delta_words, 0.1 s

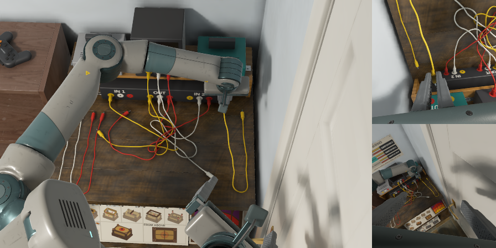R 83 850 388, 22 69 69, 73 36 -58, 128. L 104 1361 1005, 1 94 34, -100 0 3, 11. Base. Camera 1527, -1 83 56, 100 1 0

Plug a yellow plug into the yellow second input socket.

R left 1 away 1 tipaway 0 L left 67 up 2 away 13 tipnear 1 close 11 B500500500
